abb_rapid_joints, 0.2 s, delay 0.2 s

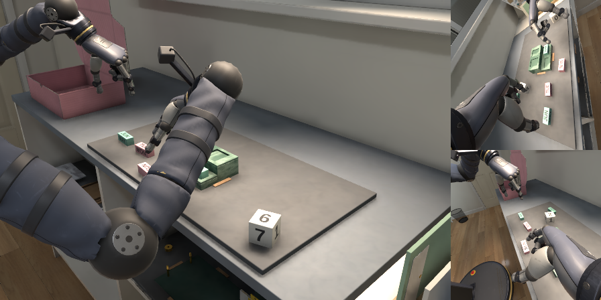R joints 40 37 -20 96 97 -96 4, 467 -163 141, -54 39 -75, 64 77 -6, 56, tips 15 -2 125, 15 95 125, 6 43 74, -10 40 66, -22 39 60. L joints 71 41 -58 114 69 -79 9, 518 94 175, 11 9 -99, -59 81 1, 49, tips 15 -3 125, 15 -90 125, 6 -43 74, -10 -40 66, -21 -39 59. Torso joints 629. Camera 79 -845 487, 58 68 -44, 75 -66 -2
T_ROB_R: MoveAbsJ [40.1,37.0,-19.9,96.0,96.7,-96.1,4.1], vmax, fine, tool0;
T_ROB_R: g_MoveTo 56.2;
T_ROB_R: Set_thumb [15.3,-2.1,124.5];
T_ROB_R: Set_index [15.0,95.1,125.3];
T_ROB_R: Set_middle [6.3,43.2,74.5];
T_ROB_R: Set_ring [-9.7,40.5,66.5];
T_ROB_R: Set_little [-21.6,39.0,60.1];
T_ROB_L: MoveAbsJ [70.7,40.7,-58.1,113.6,69.1,-78.5,9.1], vmax, fine, tool0;
T_ROB_L: g_MoveTo 49.4;
T_ROB_L: Set_thumb [15.2,-2.5,124.5];
T_ROB_L: Set_index [14.8,-90.4,125.4];
T_ROB_L: Set_middle [6.1,-43.3,74.4];
T_ROB_L: Set_ring [-9.6,-39.8,65.9];
T_ROB_L: Set_little [-21.4,-39.0,59.4];
Set_torso [628.6];

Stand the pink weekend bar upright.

T_ROB_R: MoveAbsJ [47.7,27.6,-28.6,83.8,93.3,-100.4,-12.3], vmax, fine, tool0;
T_ROB_R: Set_thumb [15.3,-2.2,124.5];
T_ROB_R: Set_index [15.1,95.4,125.0];
T_ROB_R: Set_middle [6.3,43.2,74.6];
T_ROB_R: Set_ring [-9.7,40.5,66.6];
T_ROB_R: Set_little [-21.5,39.0,60.2];
T_ROB_L: g_MoveTo 49.9;
T_ROB_L: Set_thumb [14.4,-1.8,124.5];
T_ROB_L: Set_index [14.8,-90.6,125.4];
T_ROB_L: Set_middle [6.1,-43.3,73.7];
T_ROB_L: Set_ring [-9.7,-39.8,65.9];
T_ROB_L: Set_little [-21.2,-38.9,59.4];
